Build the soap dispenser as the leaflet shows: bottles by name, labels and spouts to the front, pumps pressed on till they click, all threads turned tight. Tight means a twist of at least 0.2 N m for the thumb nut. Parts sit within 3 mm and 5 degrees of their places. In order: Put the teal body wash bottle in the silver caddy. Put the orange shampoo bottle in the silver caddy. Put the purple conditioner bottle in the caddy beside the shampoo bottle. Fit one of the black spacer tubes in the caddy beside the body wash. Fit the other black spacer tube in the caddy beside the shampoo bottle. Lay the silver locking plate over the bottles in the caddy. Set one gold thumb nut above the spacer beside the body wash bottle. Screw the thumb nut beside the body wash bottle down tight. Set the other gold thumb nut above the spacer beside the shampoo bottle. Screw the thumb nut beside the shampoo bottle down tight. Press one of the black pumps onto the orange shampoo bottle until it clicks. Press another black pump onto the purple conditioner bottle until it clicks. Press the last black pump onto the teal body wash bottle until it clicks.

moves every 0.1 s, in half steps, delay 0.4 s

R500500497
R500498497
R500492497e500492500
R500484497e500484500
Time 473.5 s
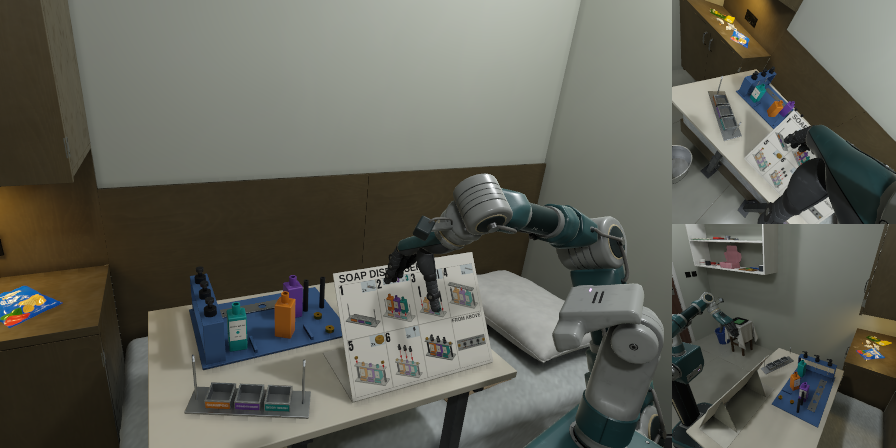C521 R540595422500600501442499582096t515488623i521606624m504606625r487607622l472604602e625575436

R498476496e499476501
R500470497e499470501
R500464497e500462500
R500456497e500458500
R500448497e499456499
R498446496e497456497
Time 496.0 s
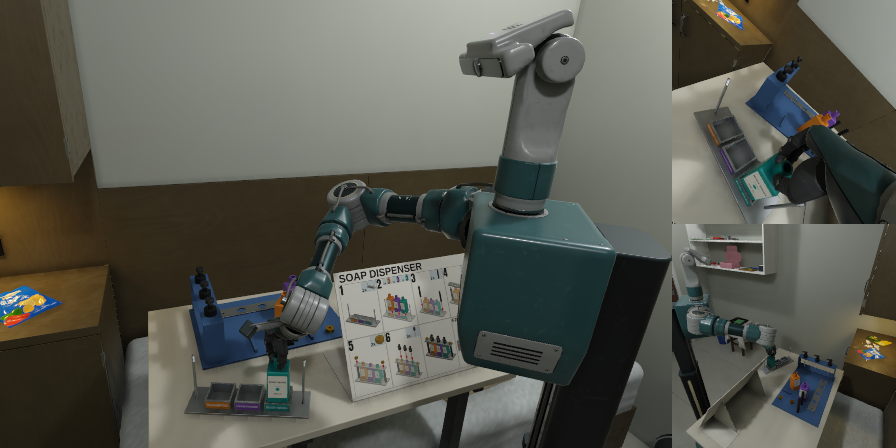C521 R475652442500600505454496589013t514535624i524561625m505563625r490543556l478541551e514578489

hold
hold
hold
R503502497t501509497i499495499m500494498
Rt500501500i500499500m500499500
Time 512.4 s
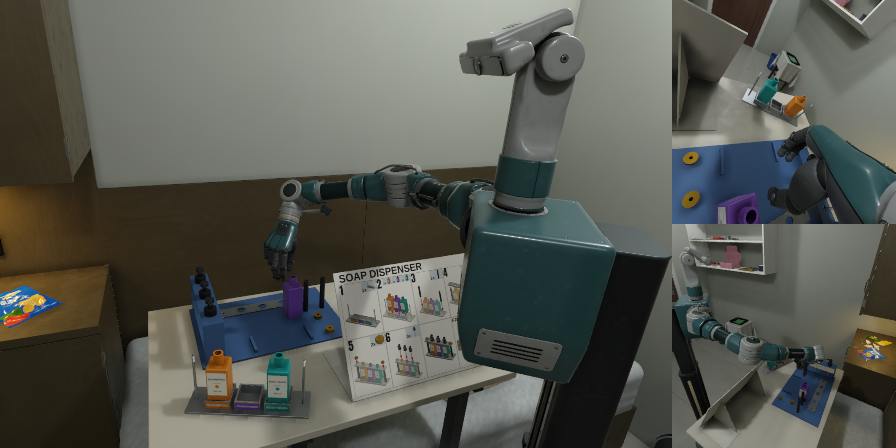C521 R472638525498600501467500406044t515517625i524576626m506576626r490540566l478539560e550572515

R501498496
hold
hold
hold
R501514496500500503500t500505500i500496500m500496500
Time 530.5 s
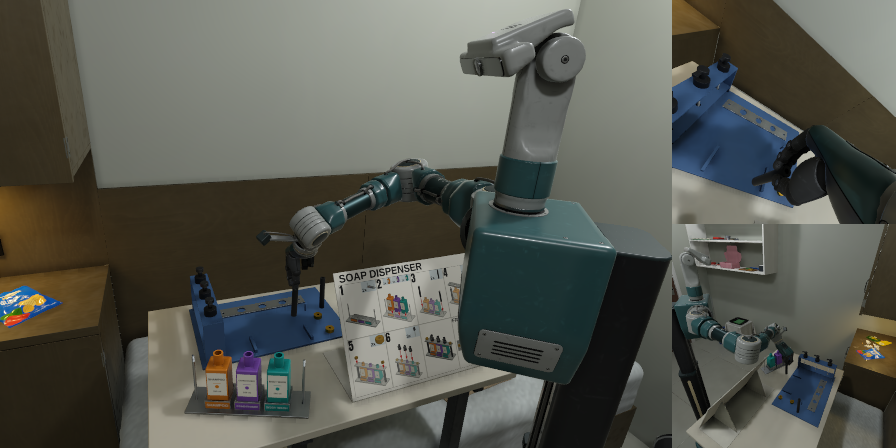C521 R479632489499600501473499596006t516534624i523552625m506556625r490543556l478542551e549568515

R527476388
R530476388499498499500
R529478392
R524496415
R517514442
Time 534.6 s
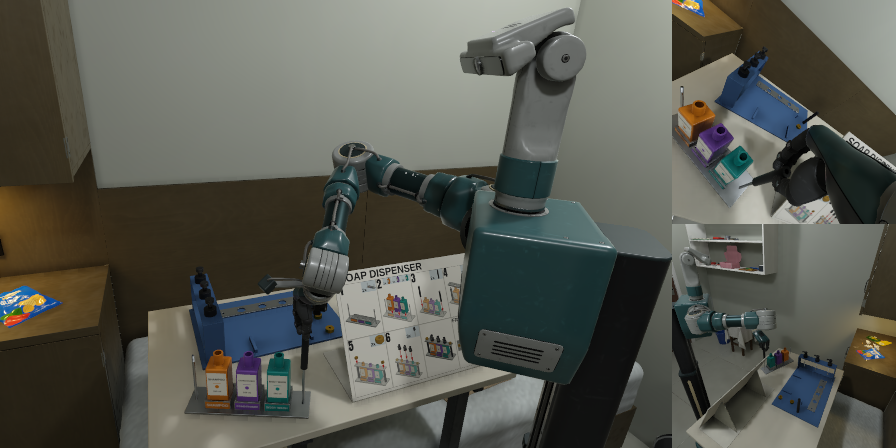C521 R489635443501600501473499596007t515533624i524552625m506556625r490543556l478542551e513557490

R501546496
R500548497e498538496
R501544496e500536497
R501536496
R501526496
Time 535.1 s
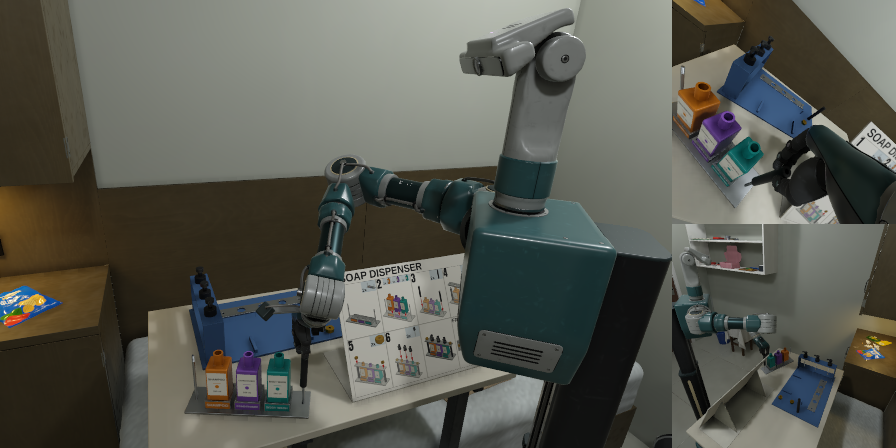C521 R489648443503600503473498596006t515533624i524552625m506556625r490543556l478542551e511565487

R501518496
R500508497
hold
hold
hold
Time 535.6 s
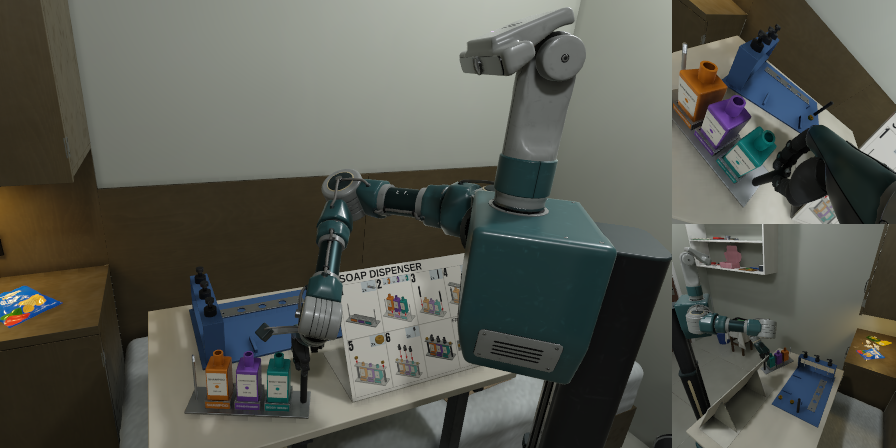C521 R489658442503600503473498596006t515533624i524552625m506556625r490543556l478542551e511572486

Rt499505499i500499500m500495498
Rt500501500i500499500m500499500
Rt500499500i500501500m500501500
Rt500499500i500502500m500502500
R503500497t500498500i500503500m500502500
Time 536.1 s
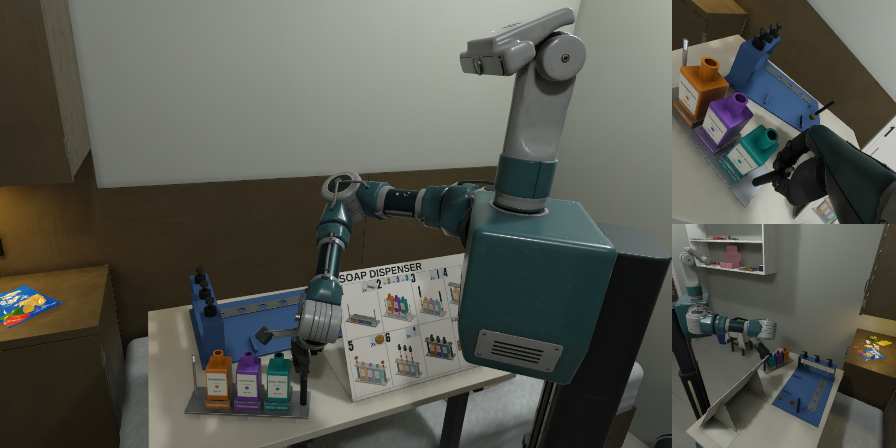C521 R489658442503600503472498596007t515533624i524552625m506557625r490543556l478542551e511572486

Rt500497500i500504500m500502500
Rt500495500i500510500m500506499r500499504l501498502
Rt500498500l500499502
Rt501500500r500497504l501498505
Rr500499505l500499503
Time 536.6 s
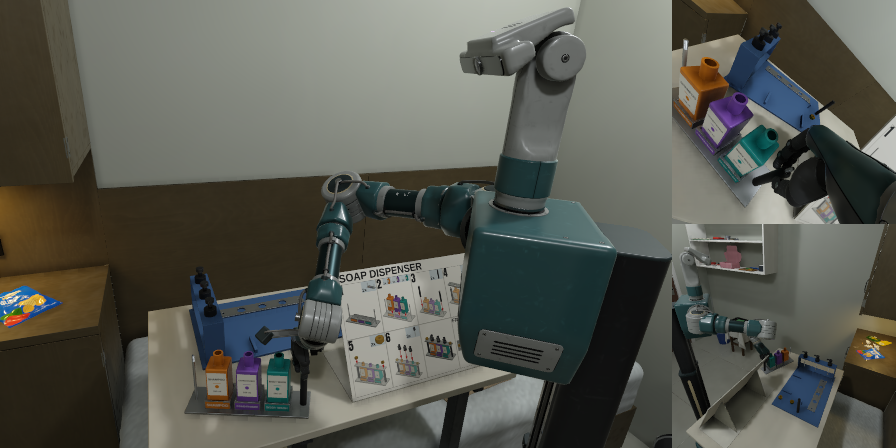C521 R489658442503600503473498596013t514530624i524555625m506560626r490543556l478542551e511572486

Ri500501500r500499505l501498504
Rt500501500r500500504l501499503
hold
Rr500500502l500500502
Rr500500501
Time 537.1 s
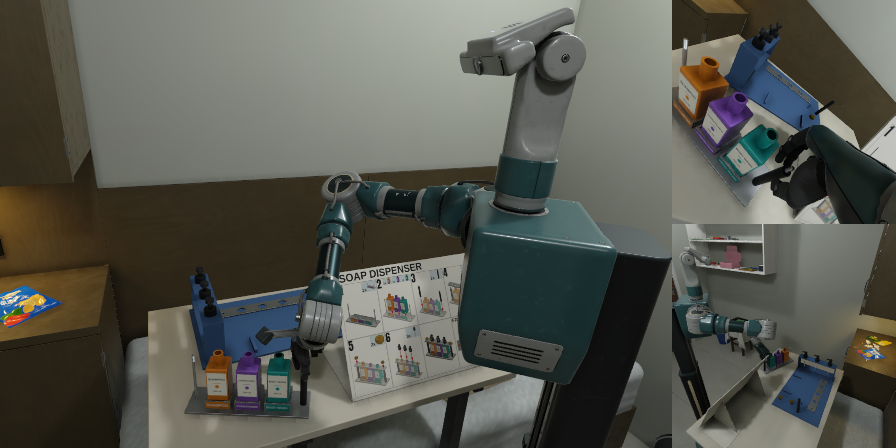C521 R489658442503600503473498596021t515528624i524564625m506565625r490540563l478539556e511572485

R501484499t500494500i500506500m500506500
R501458499t500492500i500509500m500508500
R497432506500502500500
R495416520500504500500t500496500e518442528
R487426546500508500500
R478456575501508501500
R471486594500510500500
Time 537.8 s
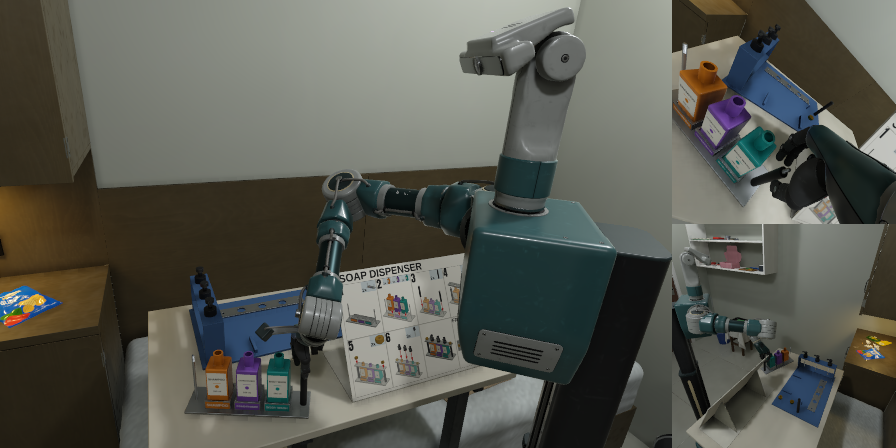C521 R489653443503600503473498596033t515523624i524571625m506571625r490540566l479539559e512568487

R470500601500510500500e555486550
R471502602500510500500e555484547
R473502601501510501500e552490541
R478502604500510503500e553494537
R487506604500510503500e556498537
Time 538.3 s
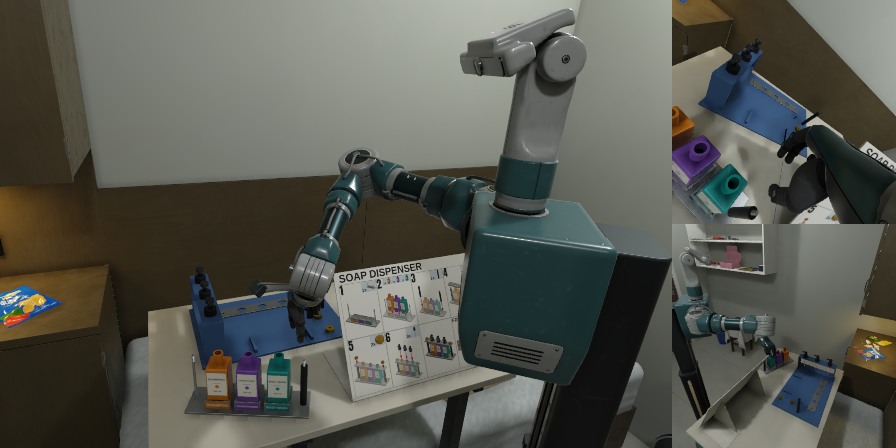C521 R484641459503600502479499598037t515521624i524573625m506573625r490540566l479539559e523559500

R495502606500510503500e557500535
R504500606501512501500e552500530
R514504604500512500500e557502530
R521504603501510501500e557504527
R528502601500510503500e567512528
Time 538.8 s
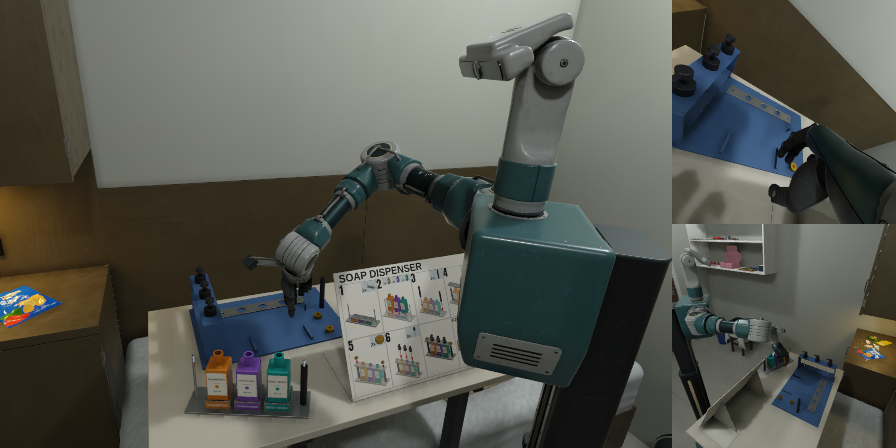C521 R478642486502600501488499599038t515521624i524573625m506573625r490540566l479539559e537557510

R538500600500510503500e571520527
R543502597501510501500
R547500595501510501500
R549504594500510500500
R547502595500510500500
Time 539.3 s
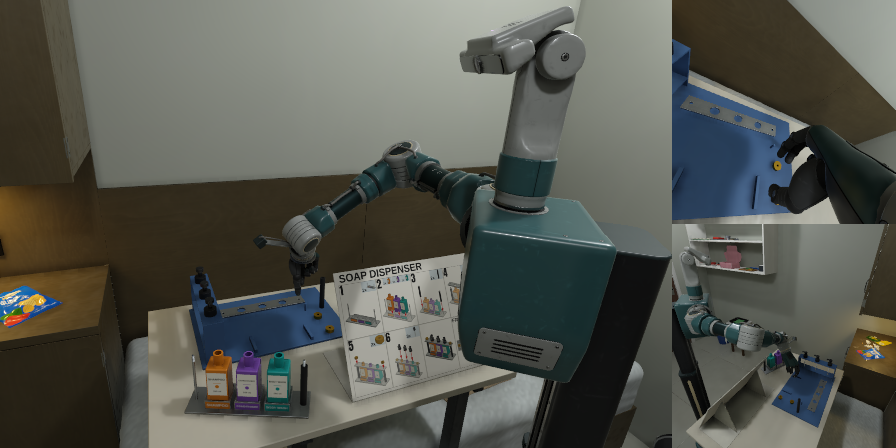C521 R482643514501600501498499600038t515521624i524573625m506573625r490540566l479539559e553559517

R540512580501508501500
R528528555501506501500
R515532525e501508501
R506518506e494502500
Re497500500
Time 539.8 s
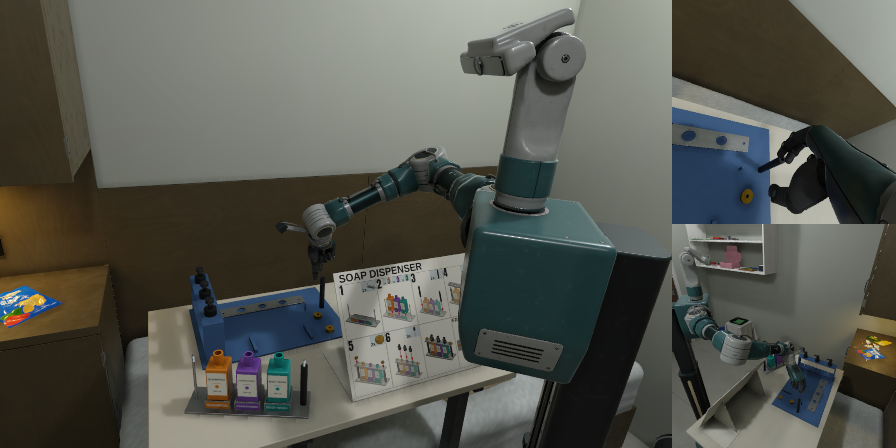C521 R494644539501600500506500600038t515521624i524573625m506573625r490540566l479539559e568562520

hold
R503498497
hold
hold
R500516497t500506500i500496500m500496500
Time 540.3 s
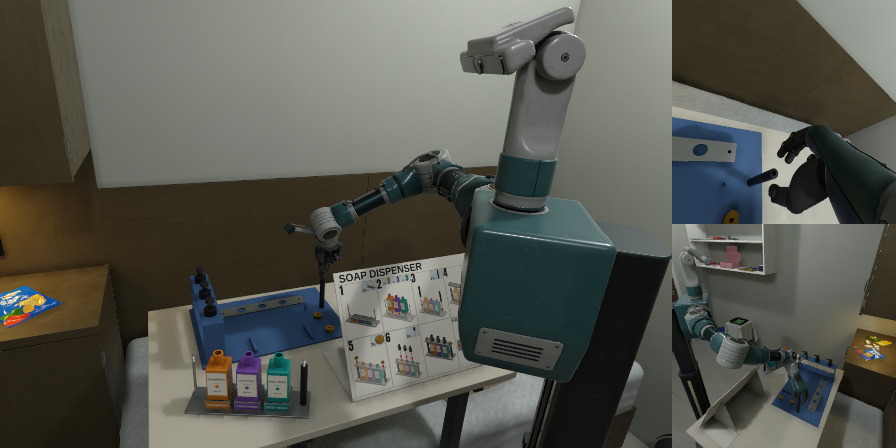C521 R496649544500600501508499600038t515521624i524573625m506573625r490540566l479539559e569563520

R500532497499500501500
R500540497t500506500i500496500m500496500
R501534499t500505500i500496500m500496500
R503522497t500504500i500496500m500496500e496518499
R501508496t500504500i500496500m500496500
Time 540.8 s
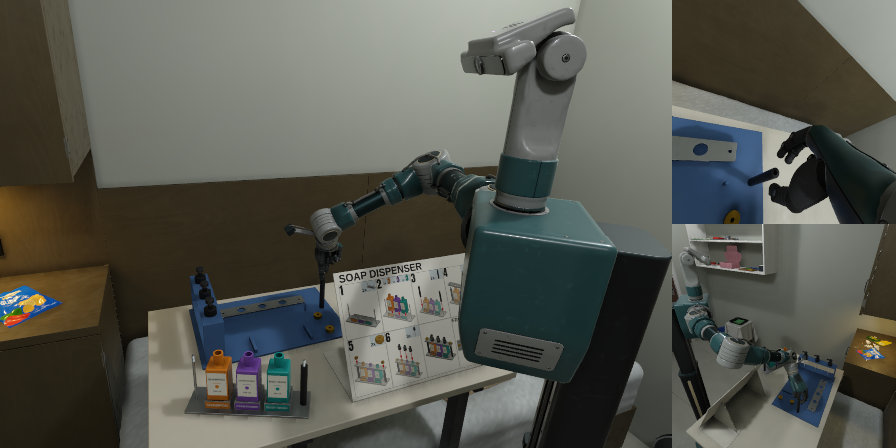C521 R496652544500600500508500600031t515525625i524570625m506570625r490540566l479539559e567564520

Rt500504500i500496500m500496500
Rt500504500i500496500m500496500
Rt500504500i500496500m500496500
R501500499t500505500i500496500m500495500
Rt500505500i500496500m500495500
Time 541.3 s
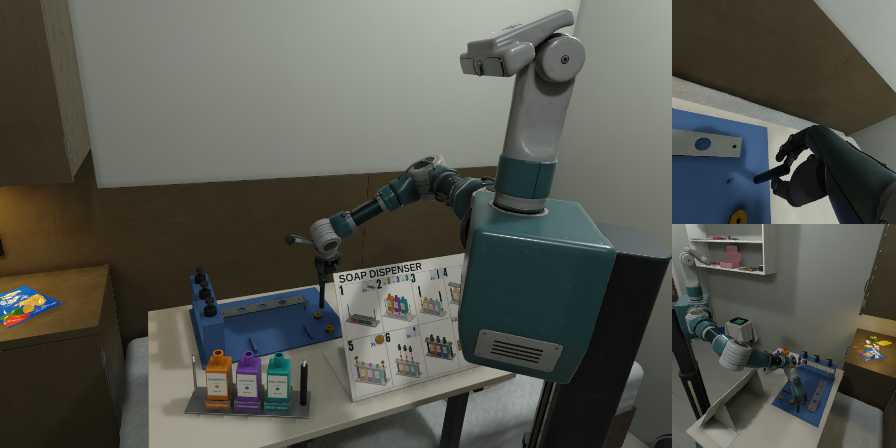C521 R496658544500600500508500600018t515531625i524565625m506564625r490540566l479539559e566567520

Rt499500500i500495500m500501500
Ri500495500
Rt500500499i500497500m500501500
Rt501509498i499499499m500495499r500500499
Rt502514496i499498498m500493498r500500497l501501498
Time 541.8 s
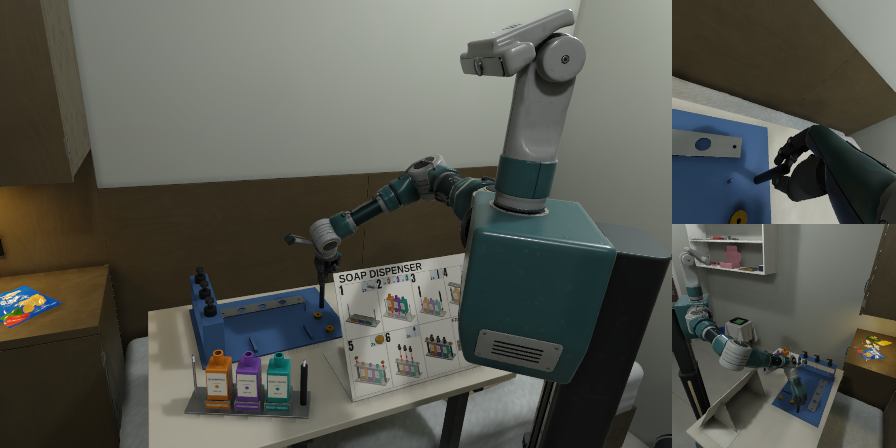C521 R496658544500600500508500600009t515535625i524559625m506560626r490540566l479539559e566567520

Rt501512497i499498499m500495498
Rt501511497i499495499m500494498r500500497l501501497
Rt501512496i498494498m499493497r500500497
Rl500500498
Rr500500497l500500498
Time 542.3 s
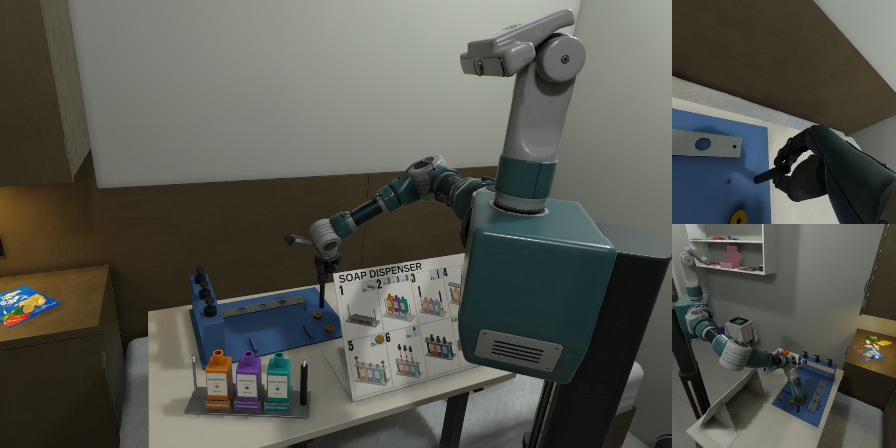C521 R496658544500600500508500600007t515537624i524558625m506560626r490540564l479539558e566567520

Ri499494498m500493497l500500498
hold
R501494496t501512496r500501497l500501498
R503482497
R501464499
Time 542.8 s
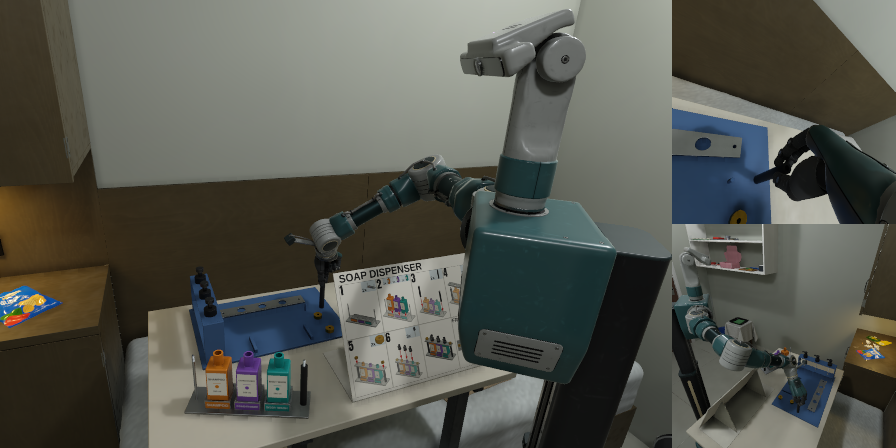C521 R496658544500600500508500600007t515537624i523558625m506560625r490540560l479540554e566567520

R500438497r500501499l500501499
R494420489500496500500t500513496l500501499
R481420465500492500500i499493498m500492497r499501499l500501499
R465434441500488500500t501515494i499492497m500491496r499501499
R450456422500486500500t501516494i498492497e462482494
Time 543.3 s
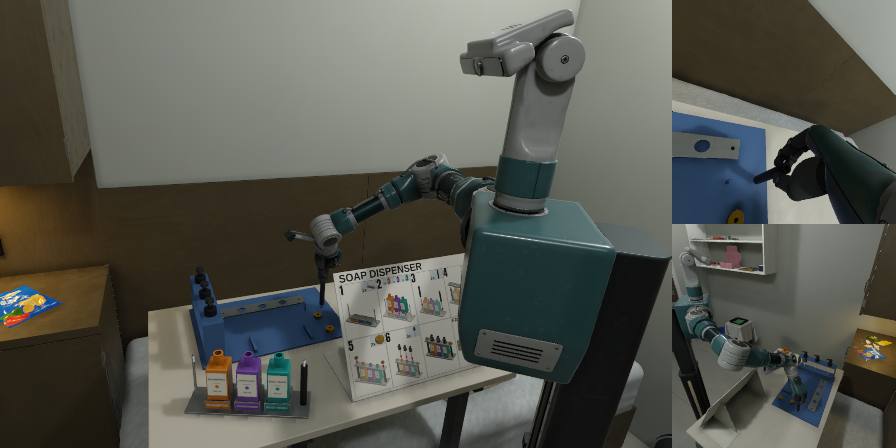C521 R496651544500600500508500600006t516537624i524558625m506560625r490541557l478541552e569565521

R443472412500486500500r500501499e445484491
R441482408501484499500e439488489
R443484407500484500500e435492485
R444484408500484500500
R443482409500484500500
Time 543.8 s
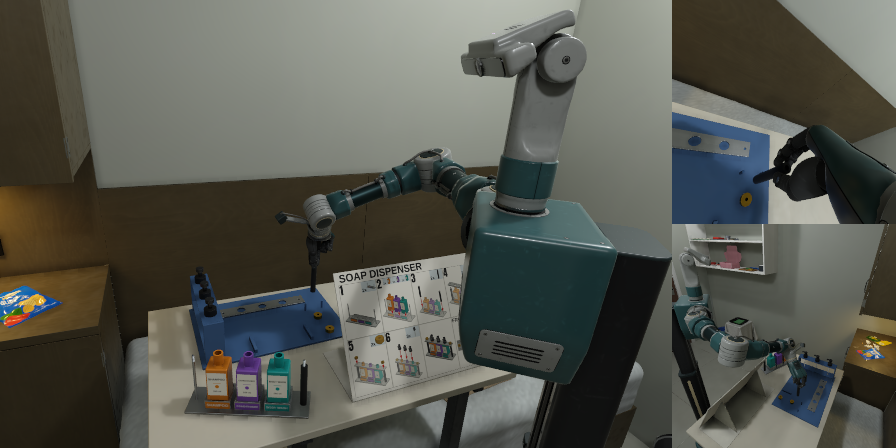C521 R487637530500600500498500600006t515537624i524557625m506560625r490542556l478542551e564560520

R443482409500482500500
R443484409499482501500e433492472
R444484408499484501500
R441484408500484500500
R443484407500482500500
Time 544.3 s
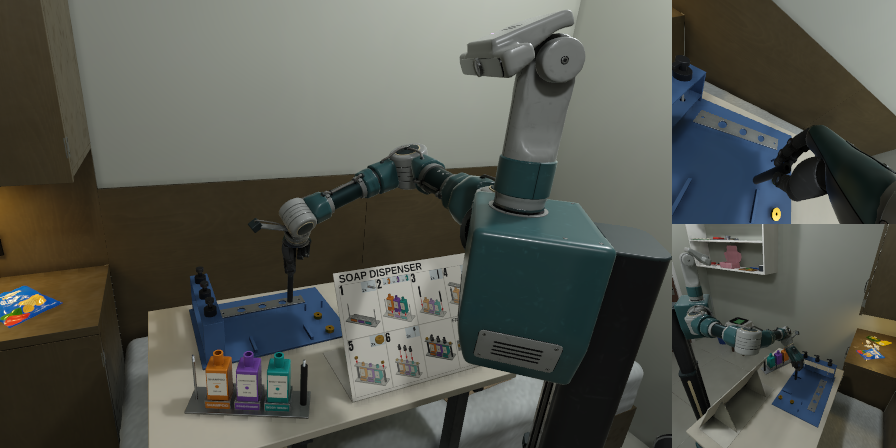C521 R472633507500600501484499599006t515537624i523557625m506560625r490543556l478542551e547559515

R441482408500482500500e432492455
R444484408500482500500e435490452
R443482409499484501500e438492449
R443482409499484501500
R443482409500484500500
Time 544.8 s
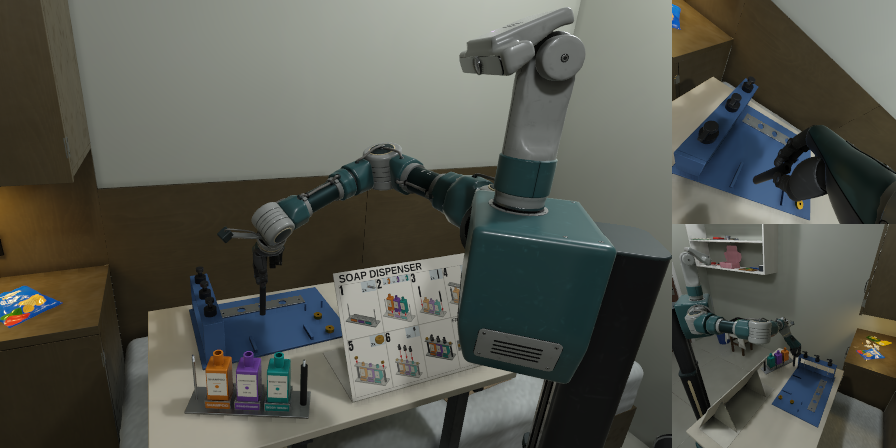C521 R456629484500600500469500595006t515537624i523557625m506560625r490543556l478542551e530557505

R443484409500484500500
R441484408501484501500e446500435
R444484408500486503500e446494426
R447486411499486501500
R459502430500490500500
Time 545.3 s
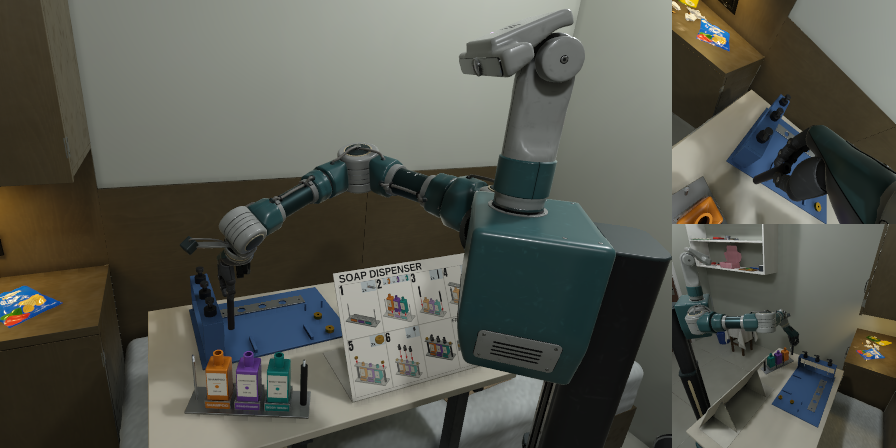C521 R441625461500600500455500590006t515537624i523557625m506560625r490543556l478542551e514556491

R472516454500492500500
R488518478m499490495
R497508492
hold
hold
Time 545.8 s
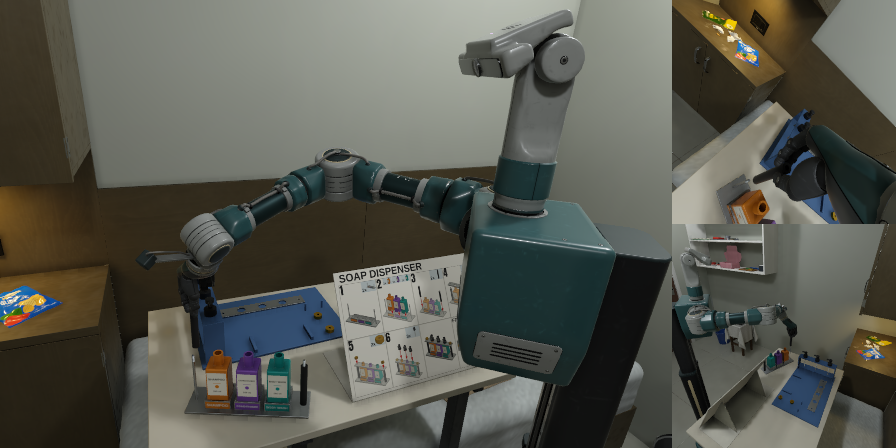C521 R429624442500600500446500584006t515537624i523557625m506560625r490543556l478542551e504557475

hold
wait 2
R501500499
R500502500
R500504500
R501506499
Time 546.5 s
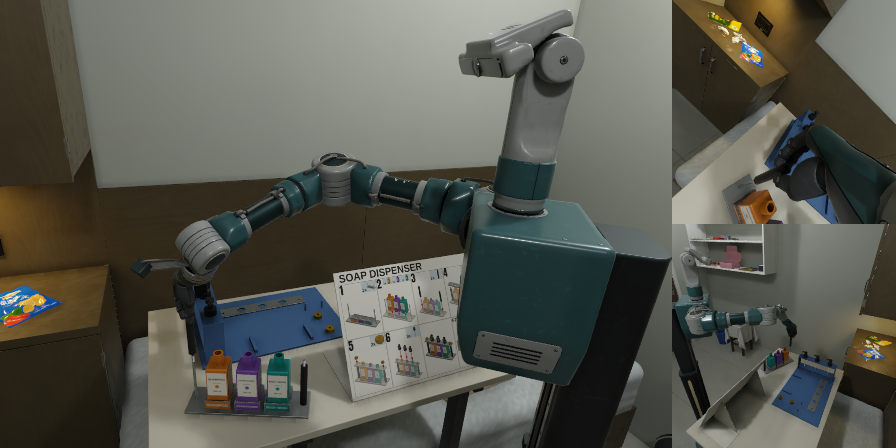C521 R428625442500600500446500584006t515537624i523557625m505559625r490543556l478542551e503558474

R501506499
R503508497
R501508496
R501508496
R501506499t500515495
hold
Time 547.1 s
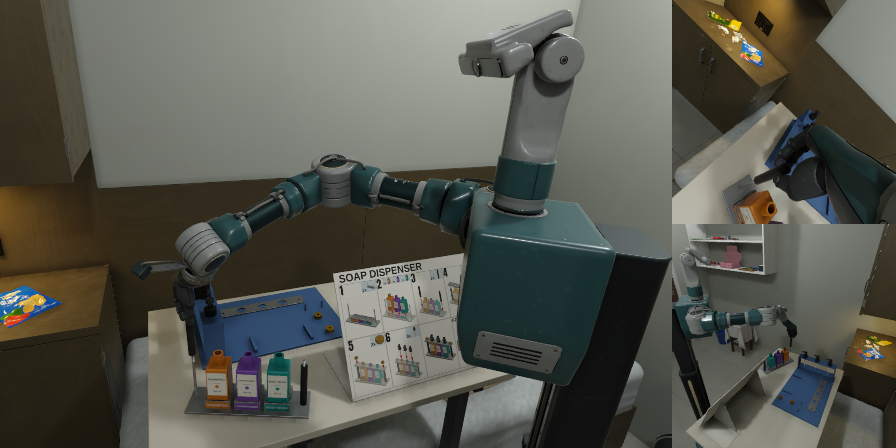C521 R428627442500600500446500584006t515537624i523557625m505559625r490543556l478542551e503559474

hold
hold
R501512496501500501500
R501528496
R503542497
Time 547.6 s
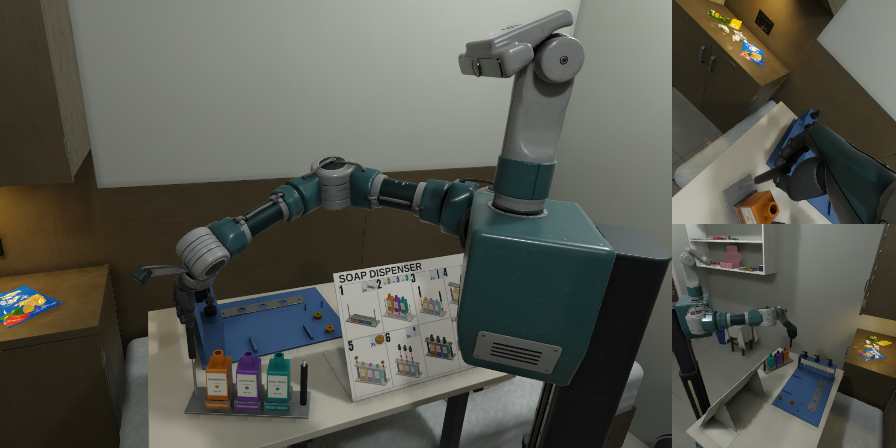C521 R428629442500600500446500584006t515537624i523557625m505559625r490543556l478542551e503560474

R503544497501500501500
R503548497e496524490
R503548497e493520485
R503548497503500500500e494526483
R501546496
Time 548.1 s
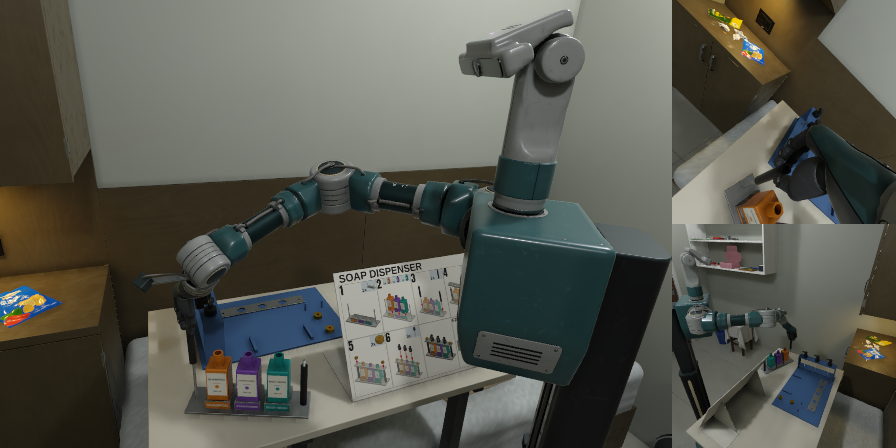C521 R428635442499600501446499584006t514537624i523557625m505559625r490543556l478542551e503564473

R503550497501500501500
R503546497
R503542497
R501538496
R501528496
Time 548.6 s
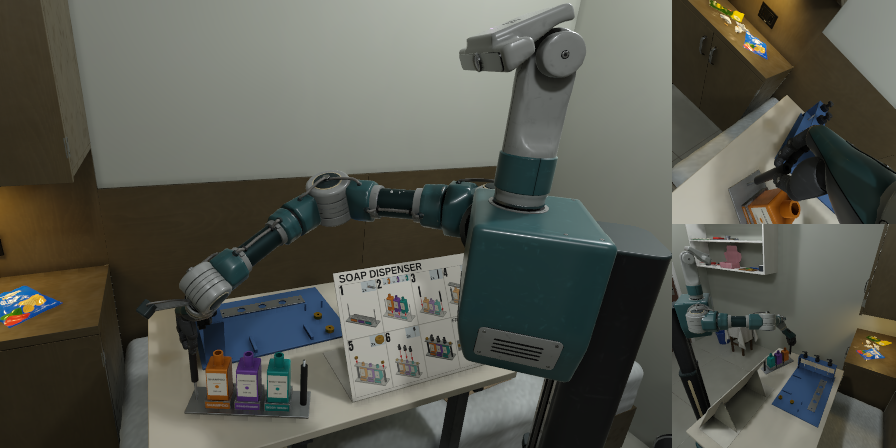C521 R428647442499600502446498584006t514537624i523557625m505559625r490543556l478542551e502571470

R503516497
R501506499
hold
hold
hold
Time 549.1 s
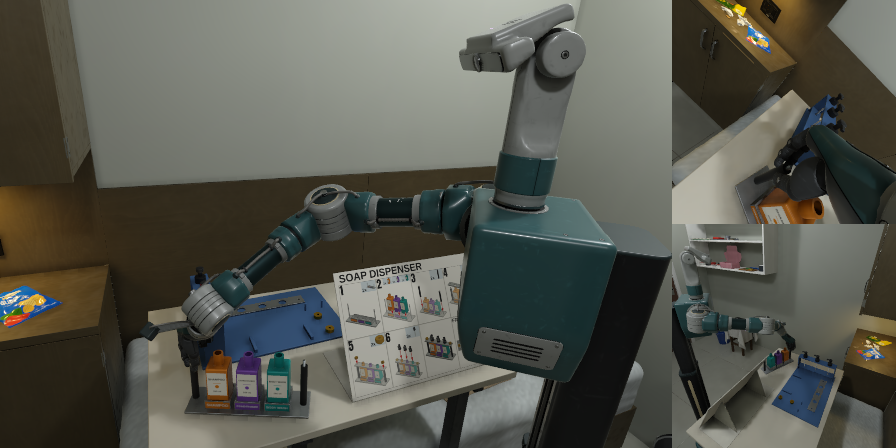C521 R428657442499600502446497584006t514537624i523557625m505559625r490543556l478542551e502576468

Rt500508498i500496499m500495498
Rt500499500i500499500m500499500
Ri500501500m500501500
Rt500499500i499502500m500502500
Rt500499500i500503500m500502500
Rt500498500i500503500m500503500
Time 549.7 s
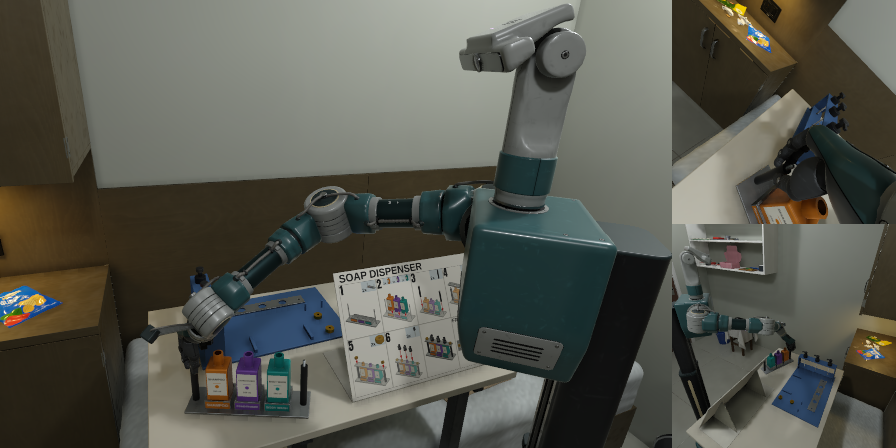C521 R428658442499600502446497584007t514536625i524557625m505560625r490543556l478542551e502577468

Rt501493500i500506500m500506500r500499504l501498502
Rt501494500i500504500m501504500r500499503l500499503
Rt501496500m501501500r500498507l501498506
Rr500499504l500499504
hold
